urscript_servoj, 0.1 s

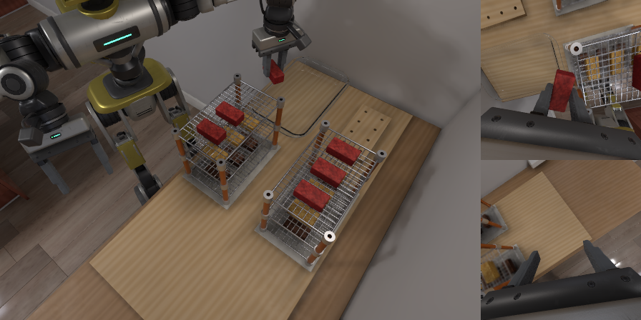R joints 127 57 -104 128 -93 83 74, 421 -210 303, 51 -4 -86, -7 -100 1, 80. L joints 111 70 -87 113 -74 108 36, 368 314 288, 0 0 -100, -17 -99 0, 30. Torso joints 397. Base. Camera 840 -101 828, -44 28 -85, 56 83 -1
servoj([2.2205, 1.0019, -1.8157, 2.2345, -1.6254, 1.4570, 1.2850]) # right
rq_move(69) # right
servoj([1.9306, 1.2166, -1.5165, 1.9639, -1.2968, 1.8838, 0.6213]) # left
rq_move(185) # left
set_torso([0.397])
set_base([0.000, 0.000, 0.0000])

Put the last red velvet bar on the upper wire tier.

servoj([1.9354, 1.1097, -1.5077, 1.9621, -1.2625, 1.8674, 0.8890]) # left
rq_move(187) # left
set_base([0.000, 0.000, 0.0001])
